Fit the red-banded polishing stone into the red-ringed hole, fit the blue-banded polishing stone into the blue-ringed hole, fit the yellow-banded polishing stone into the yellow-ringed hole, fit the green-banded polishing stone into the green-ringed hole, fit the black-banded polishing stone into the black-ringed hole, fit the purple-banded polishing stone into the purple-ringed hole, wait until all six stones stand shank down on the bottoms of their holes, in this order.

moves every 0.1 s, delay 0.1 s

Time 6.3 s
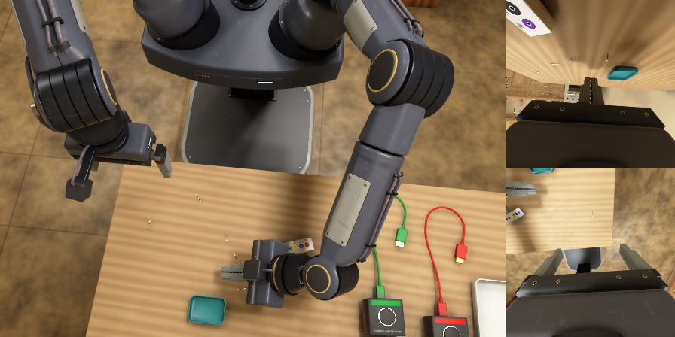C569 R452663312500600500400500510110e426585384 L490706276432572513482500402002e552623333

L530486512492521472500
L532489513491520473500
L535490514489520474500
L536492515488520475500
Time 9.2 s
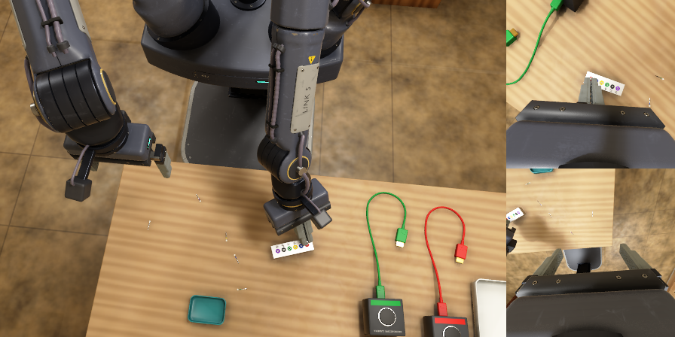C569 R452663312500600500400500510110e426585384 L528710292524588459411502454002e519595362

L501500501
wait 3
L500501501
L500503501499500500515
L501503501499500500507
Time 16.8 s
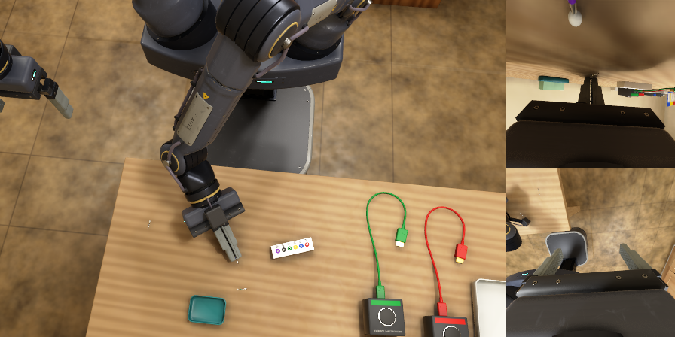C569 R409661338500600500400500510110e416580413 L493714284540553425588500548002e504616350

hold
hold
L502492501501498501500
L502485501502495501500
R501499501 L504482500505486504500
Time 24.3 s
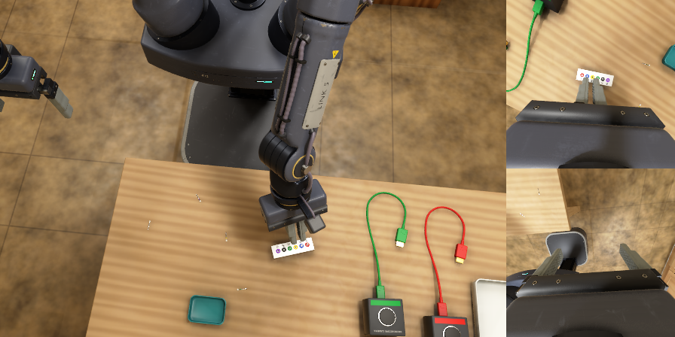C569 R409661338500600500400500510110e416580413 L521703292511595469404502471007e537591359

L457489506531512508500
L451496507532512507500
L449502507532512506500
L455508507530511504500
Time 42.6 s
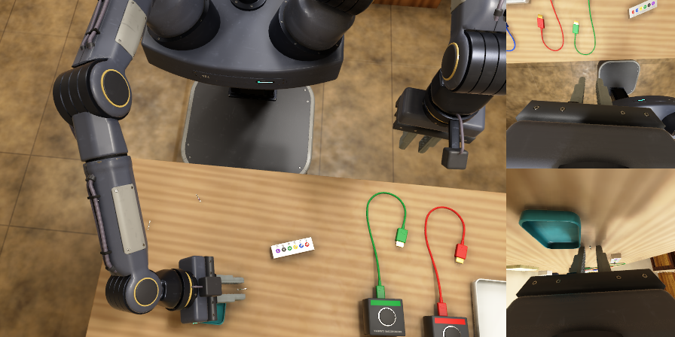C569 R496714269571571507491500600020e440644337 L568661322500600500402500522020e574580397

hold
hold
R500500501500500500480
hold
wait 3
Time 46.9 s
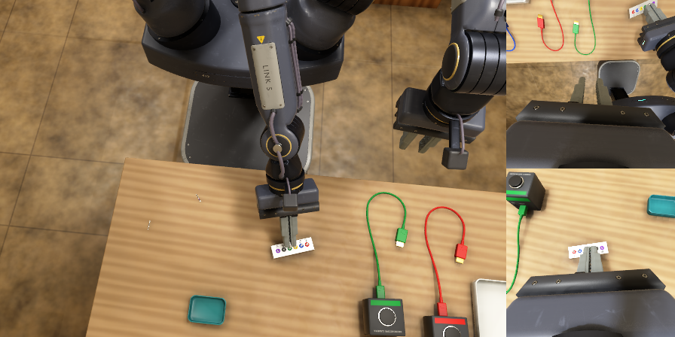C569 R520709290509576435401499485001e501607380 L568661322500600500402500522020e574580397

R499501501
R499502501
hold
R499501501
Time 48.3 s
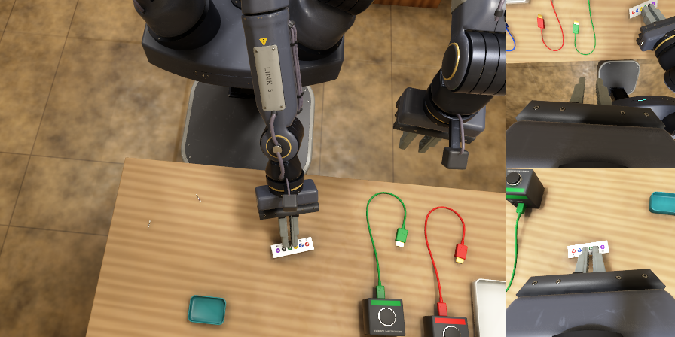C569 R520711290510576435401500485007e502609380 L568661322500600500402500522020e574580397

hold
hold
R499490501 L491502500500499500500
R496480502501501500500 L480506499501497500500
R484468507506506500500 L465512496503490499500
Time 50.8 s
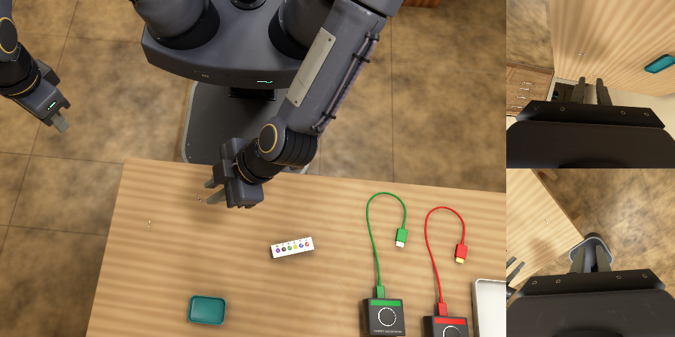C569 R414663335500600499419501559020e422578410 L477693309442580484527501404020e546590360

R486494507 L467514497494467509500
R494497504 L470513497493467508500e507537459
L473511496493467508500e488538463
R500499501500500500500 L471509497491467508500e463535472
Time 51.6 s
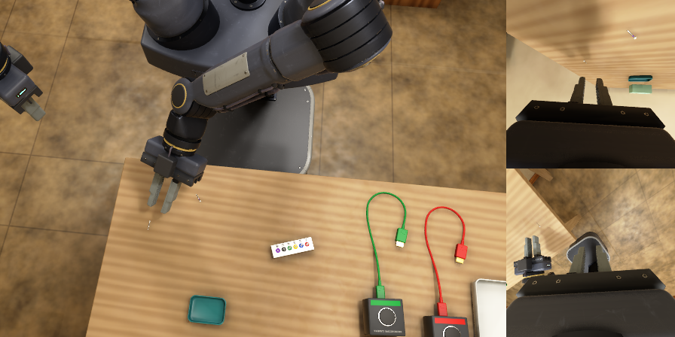C569 R408661338500600500419500559020e421579412 L453704306470560426593500463020e523615341

L487510497493480501500
L493509496495487500500
L497508496497494500500
hold
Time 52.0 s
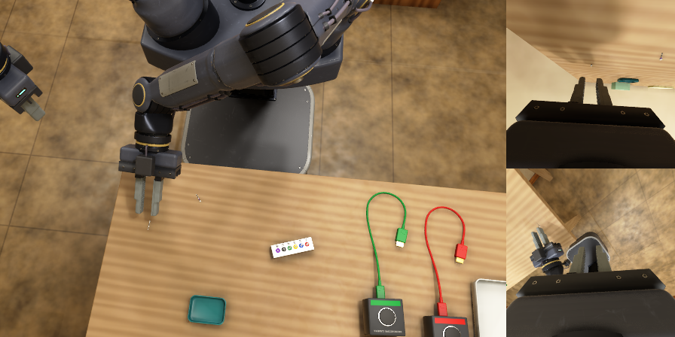C569 R408661338500600500419500559020e421579412 L449708304490554416599500488020e510622343

hold
hold
hold
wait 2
R502499501
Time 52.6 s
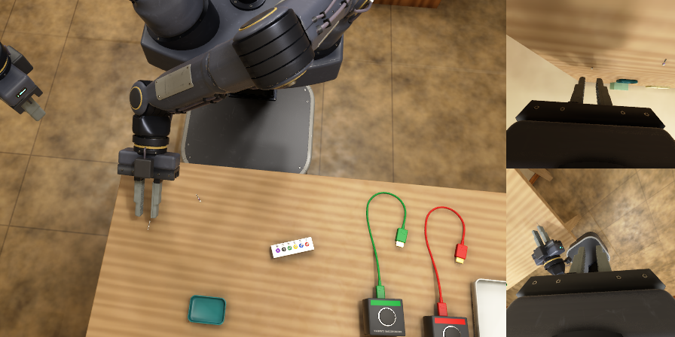C569 R408661338500600500419500559020e421579412 L448709304490553416599500488020e509623343

R503499500 L502499500
hold
hold
hold
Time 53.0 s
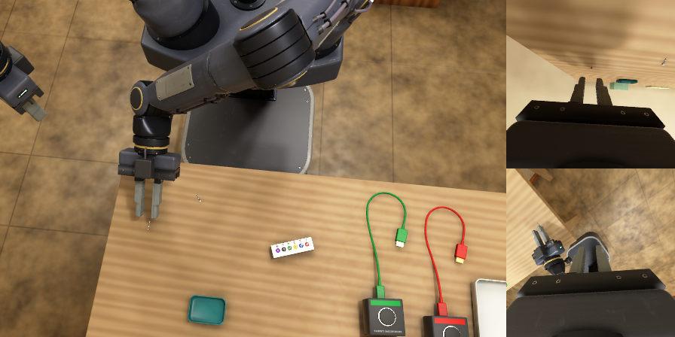C569 R409661338500600500419500559020e421579412 L449709304490553416599500488020e510623342

L500503499500501500500
L500507497500502500500
L500510496500503500500
L500510496500504501500
L501508497
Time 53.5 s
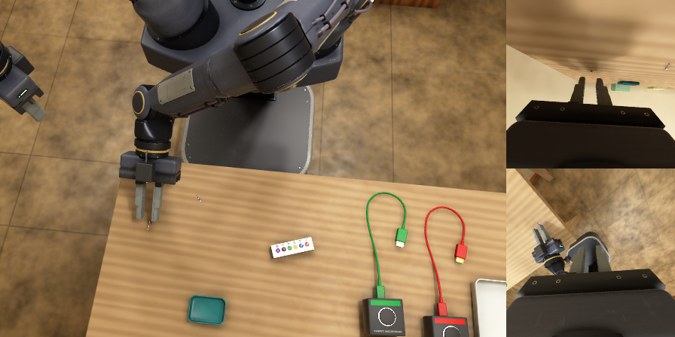C569 R408661338500600500419500559020e421579412 L448712302487553416599499484020e510625341

L501506497500501500500
L500503499
L500502500
hold
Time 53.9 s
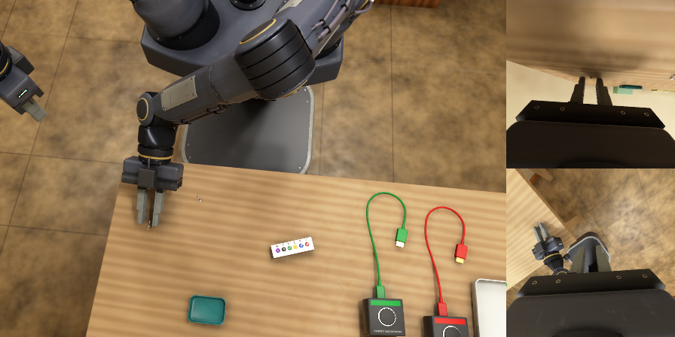C569 R408661338500600500419500559020e421579412 L448714301486553416599500483020e510626341

hold
L501500502
L501499503
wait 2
L501500502
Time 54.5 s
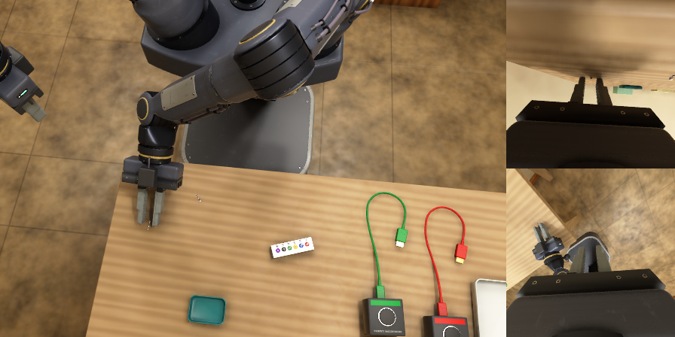C569 R408661338500600500419500559020e421579412 L448714302486553416599500483020e510626341

L501500502500500500480
hold
hold
hold
L501500501
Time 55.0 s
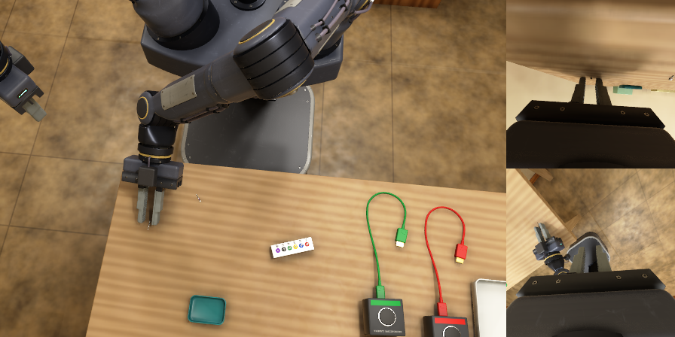C569 R408661338500600500419500559020e421579412 L448714302486553416599500483004e509626341

hold
hold
hold
L502499500500500500520
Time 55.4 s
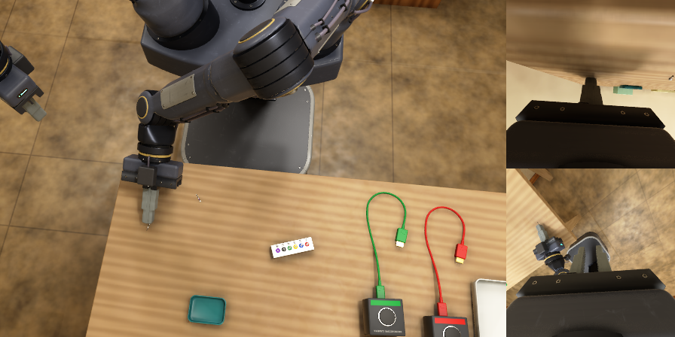C569 R408661338500600500419500559020e421579412 L448714302486553416599500483000e510626341

L501496500
L500493501
L499489501
L500487501
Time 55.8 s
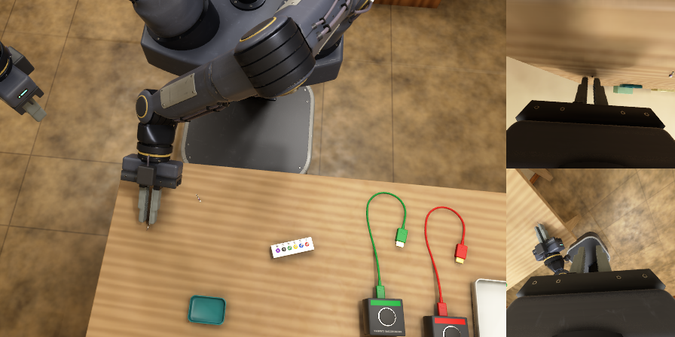C569 R409661338500600500419500559020e421579412 L448712302486553417598500483020e510625341

L501487501
L501490501
L501493501
hold
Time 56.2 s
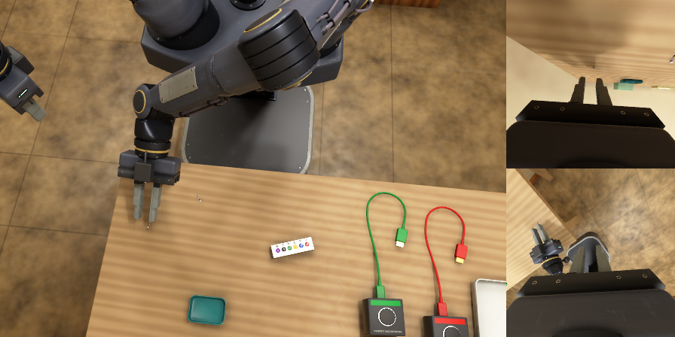C569 R408661338500600500419500559020e421579412 L448708302486553416599500483020e511622342

hold
hold
L501504499500504500500
L501508498500508500500
L502510498500511500500
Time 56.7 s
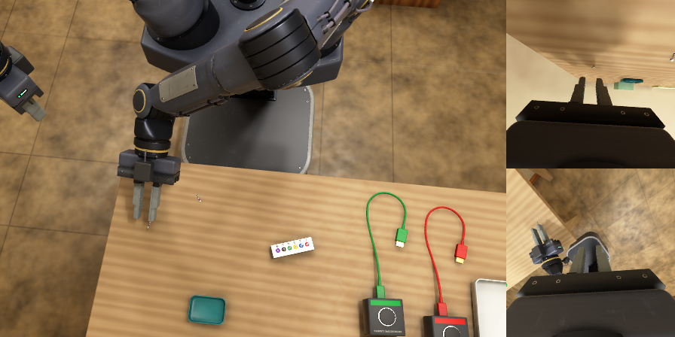C569 R408661338500600500419500559020e421579412 L448709302483553417598499479020e513623341

L502510498500510501500
L502509499500506501500
L501507499500503500500
L501503500
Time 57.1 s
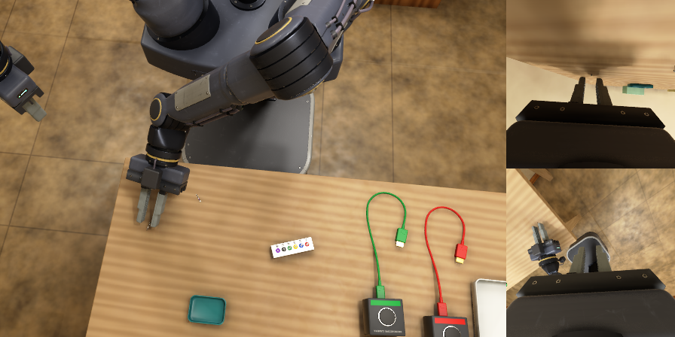C569 R409661338500600500419500559020e421579412 L448713301473553420595500468020e515624339

L501502500
hold
hold
L501500500
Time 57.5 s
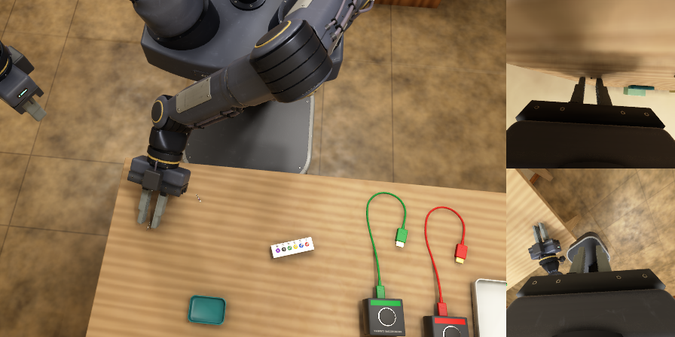C569 R408661338500600500419500559020e421579412 L448714301473553420595500468020e515625339

L501500500500500500480
hold
hold
hold
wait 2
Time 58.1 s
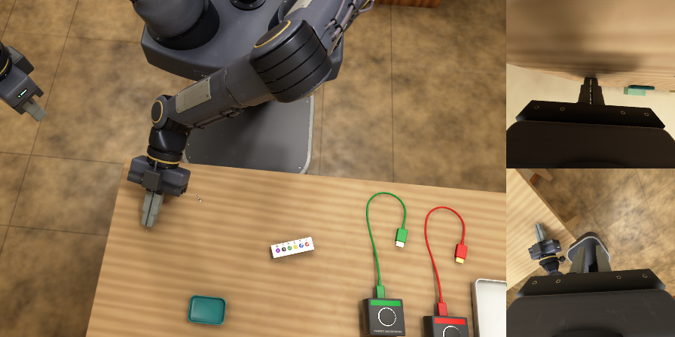C569 R408661338500600500419500559020e421579412 L448714301473553420595500468002e515625339

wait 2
L502492500501501500500
L505484500504505498500
L512480498509513496500
L519482497514519493500
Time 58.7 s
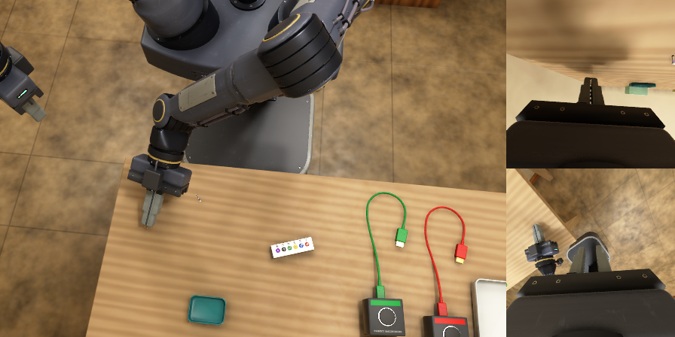C569 R408661338500600500419500559020e421579412 L450710300468558425592499461002e522619339

L522486496515521492500
L520490497514519492500
L520493498512517492500
L518492498510515493500
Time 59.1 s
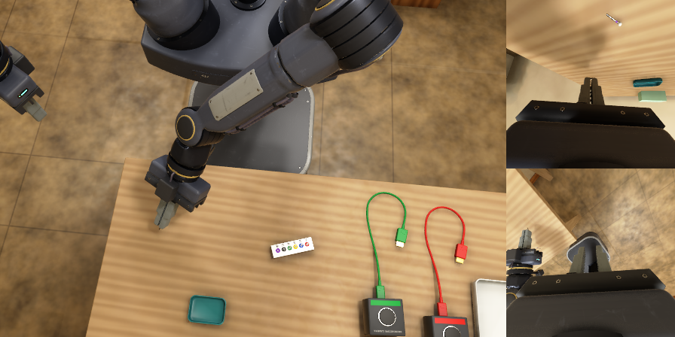C569 R409661338500600500419500559020e421579412 L458706299459575448578500438002e536606344

L516492497507512494500e511488508
R501499501 L514494497506511494500
L516497497506511493500
L516496498507512493500e541524480
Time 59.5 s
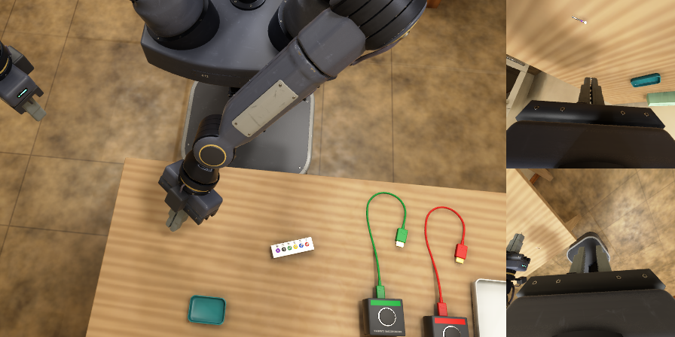C569 R409661338500600500419500559020e421578412 L464703297459583463567500426002e544605344

L523495497508515491500e545532479
L533494495510521486500e543535481
L541494494510526483500
L542494494510527481500
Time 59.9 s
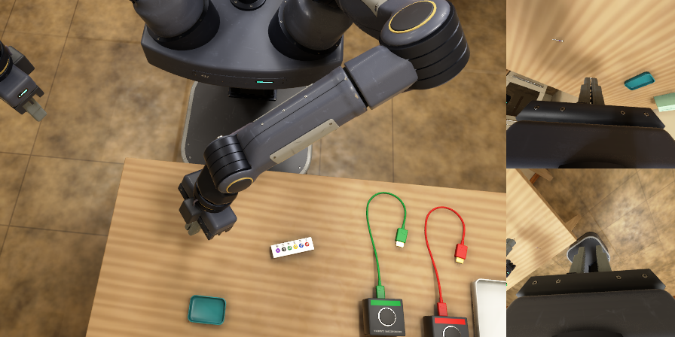C569 R409661338500600500419500559020e421579412 L477701295467593484545501410002e561617337

L543496494508527479500
L542497494505527478500
L542499494503527478500
L542500493501527477500
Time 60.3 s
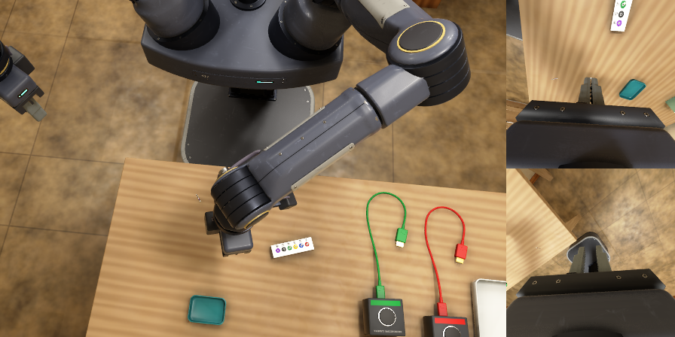C569 R409661338500600500419500559020e421579412 L494700292492600501508502400002e560621335

L540502494499527476500
L536503494497528477500
L532505496495528477500
L527506496493526479500
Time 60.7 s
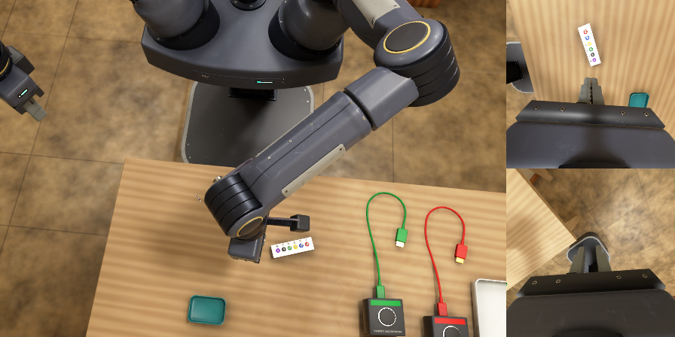C569 R409661338500600500419500559020e421579412 L508701290523597496471503404002e556620335

L522507497492523482500
L517507498493519486500
L511508499494513491500
L507510500496507494500
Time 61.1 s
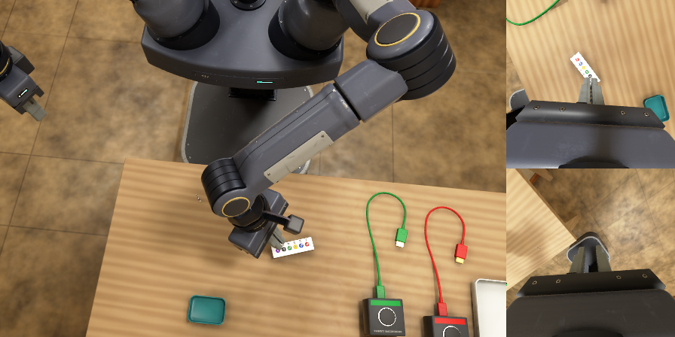C569 R409661338500600500419500559020e421579412 L516705289539589478446503416002e554617336

L503507501498503498500
L501504501
hold
hold
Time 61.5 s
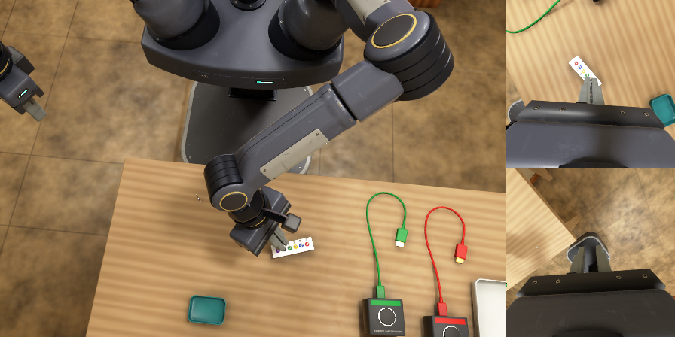C569 R409661338500600500419500559020e421579412 L516707289540588475444502417002e554618336

hold
L500501501
L500504501
L500505501
L500505500
L500503500
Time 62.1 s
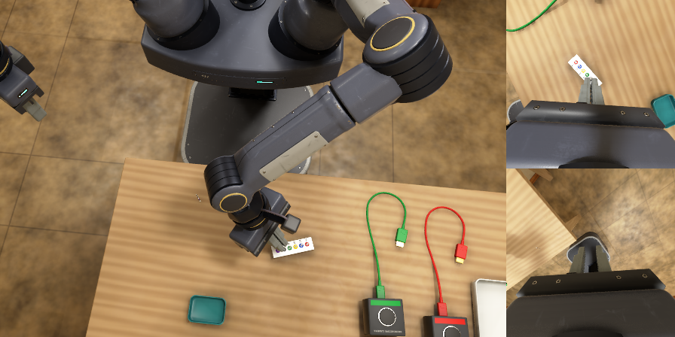C569 R409661338500600500419500559020e421579412 L516708289540588475444503417002e553619335

L500503501
L501502501
L501502501
L501501501
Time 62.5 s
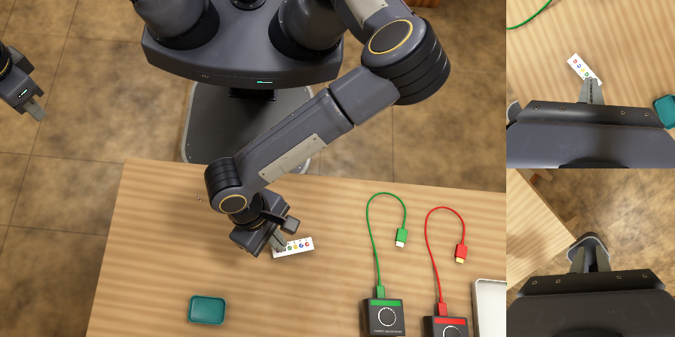C569 R409661338500600500419500559020e421579412 L516710289540588475444502417002e553619335

L500501501
hold
hold
hold
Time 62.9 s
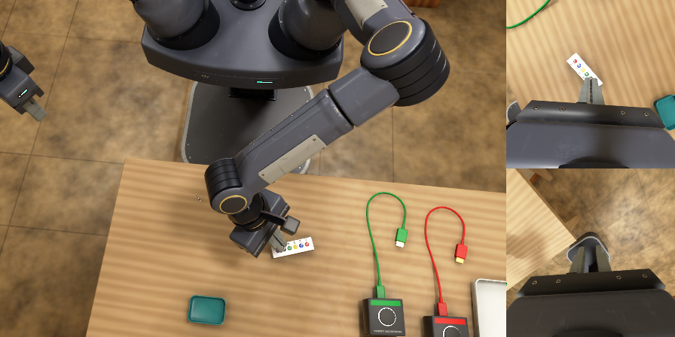C569 R409661338500600500419500559020e421579412 L516710289540588475444503417002e553620335

L501501501
L501503501500500500514
L501503501500500500507
hold
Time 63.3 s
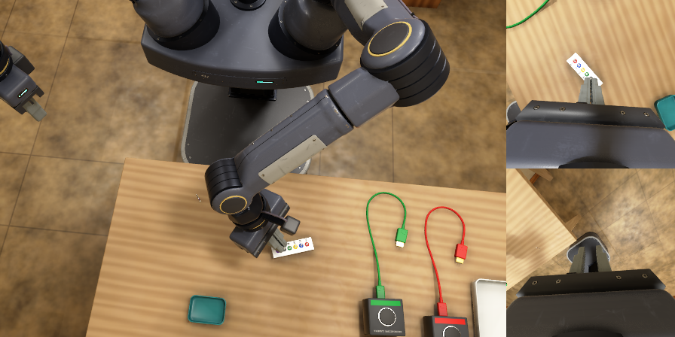C569 R409661338500600500419500559020e421579412 L516711289540588476444503417002e553620334

hold
hold
hold
hold
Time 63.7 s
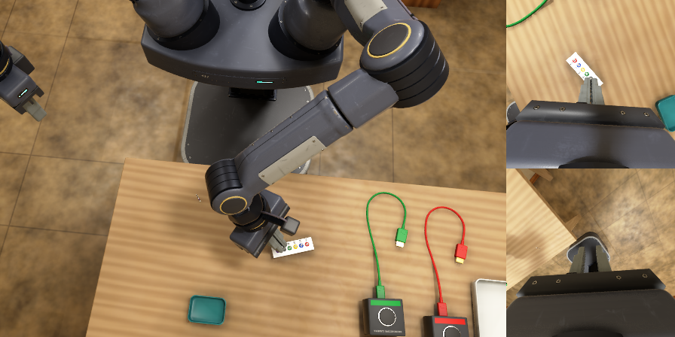C569 R409661338500600500419500559020e421579412 L516711289540588475444503417002e553620334

hold
hold
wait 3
L500490501
L499481502502501502500
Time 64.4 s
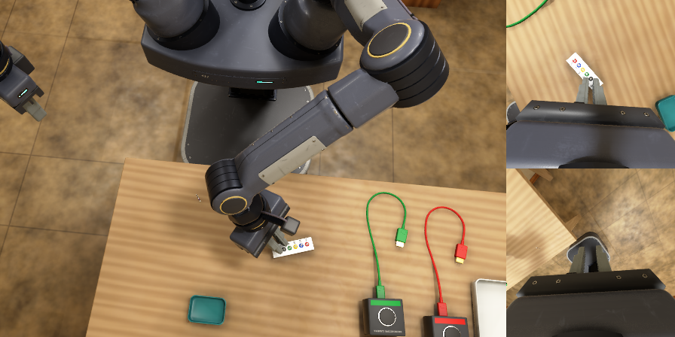C569 R409661338500600500419500559020e421579412 L516710289540588476444503417007e553620335

L492477505508503511500
L486481509514506519513
L479485512518508525500
L473489515520509525500
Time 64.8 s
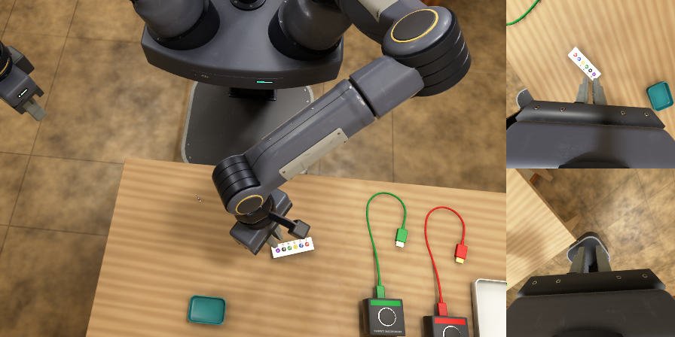C569 R409661338500600500419500559020e421579412 L511702292518598489437503422011e563618337

L468493517521509525500
L465495520522509524500
L464498521523508524500
L463500522524509523500
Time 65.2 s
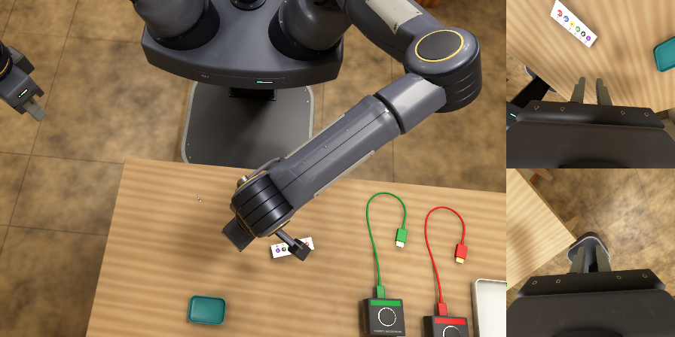C569 R409661338500600500419500559020e421579412 L497700299484597519428502431020e568628333

L463504522525509522500
L465505521525509521500
L470508519524508519500
L474509518524508518500
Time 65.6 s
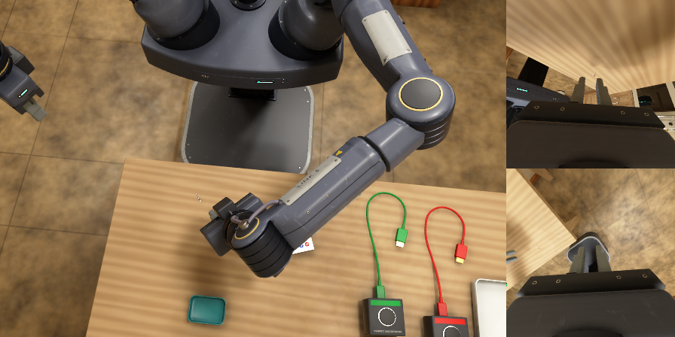C569 R409661338500600500419500559020e421579412 L482702307462576553419501441020e563647327

L479511516521507515500
L485511513516506511500
L491511510509503506500
L495510507505501503500e493519500
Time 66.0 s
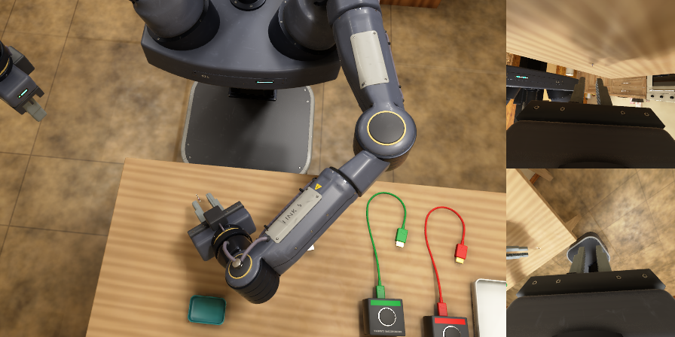C569 R409661338500600500419500559020e421579412 L475707312457554572414500448020e555662325

L498506504e497511500
L500502501500500500500e498505500
hold
hold
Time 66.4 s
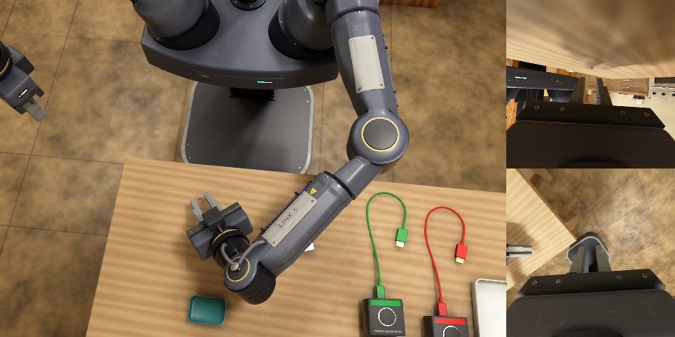C569 R409661338500600500419500559020e421579412 L475709313456553573414500448020e555665325

L499503503
L498507505
L498510506500499500500
L498509505
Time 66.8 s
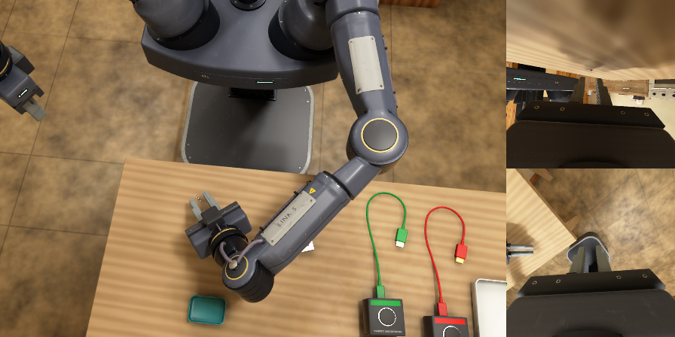C569 R409661338500600500419500559020e421579412 L474711314456553573415500448020e555667326

L498508504500499500500
L498506503
L500504503
L500502502
